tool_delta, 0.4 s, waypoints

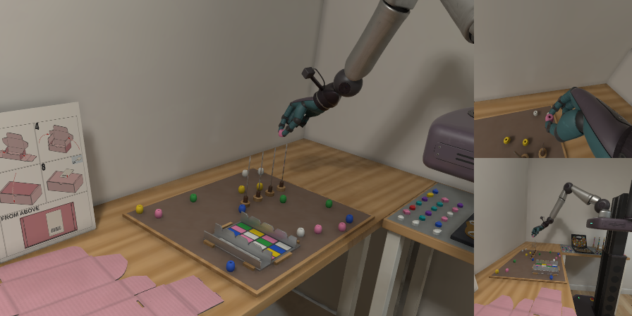R 175 410 1348, -48 87 -14, -28 0 96, 3, tips 15 35 124, 17 62 125, 6 44 64, -10 41 57, -22 41 52. Base. Camera 593, 3 35 94, 100 -9 0

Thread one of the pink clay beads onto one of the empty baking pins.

R498463501510501483497t501513496i502487496m500501499r499502499l500500500 B500500500
